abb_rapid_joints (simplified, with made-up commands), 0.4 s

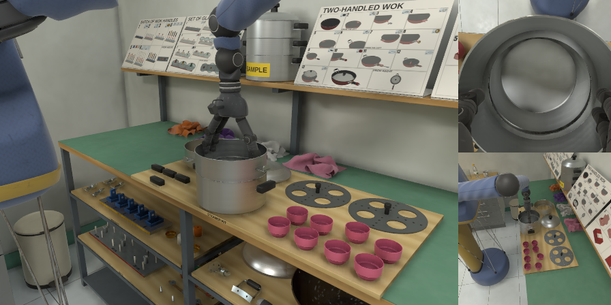R joints 110 31 -119 120 -68 5 84, 644 -136 159, 1 -4 -100, -2 100 -4, 152, tips 0 -85 178, 15 97 174, -15 97 175. Torso joints 786. Camera -44 -806 473, 68 67 -31, 70 -71 0
MoveAbsJ [109.6,31.3,-119.4,119.9,-68.0,4.6,84.3], v10, fine, tool0;
g_MoveTo 152.3;
Set_thumb [0.0,-85.2,178.0];
Set_index [15.2,97.4,174.4];
Set_middle [-15.2,97.4,174.6];
Set_torso [786.3];

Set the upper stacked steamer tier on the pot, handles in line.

MoveAbsJ [109.5,30.8,-119.4,119.7,-68.2,4.5,84.6], v10, fine, tool0;
Set_thumb [0.0,-89.4,175.8];
Set_index [15.2,88.2,177.0];
Set_middle [-15.2,89.2,177.0];
